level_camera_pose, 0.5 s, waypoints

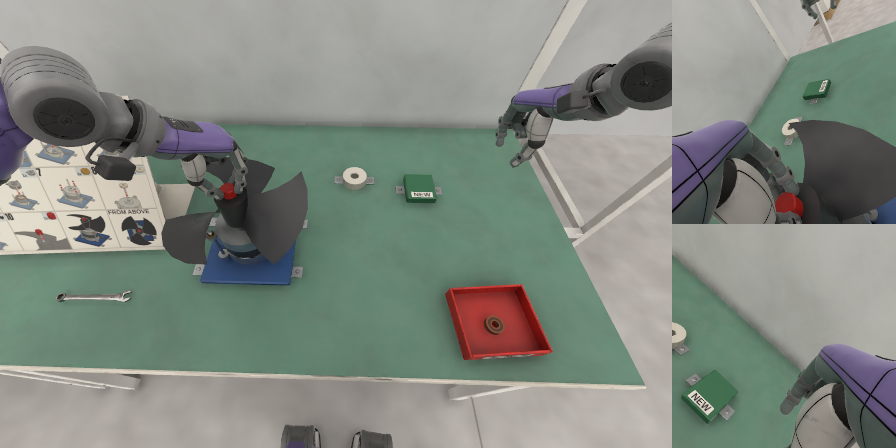R 304 335 394, 0 100 0, -15 0 99, 22, tips 15 21 124, 15 73 126, 7 43 74, -10 40 66. L -179 348 315, 0 100 0, -73 0 -69, 14, tips 14 -32 124, 25 -60 125, 5 -62 125, -10 -43 55. Base. Head 4 55. Camera 537, 0 82 57, 100 0 0
R576584348500600500485500599022t500500500i500500500m500500500r500500500 L455587329500600500427500431014t500500500i500500500m500500500r500500500 B500500500 E500500

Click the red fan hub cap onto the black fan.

R576584349i500499500m500501499 L455588329500600500427500431000t503471488i497514495m500515493
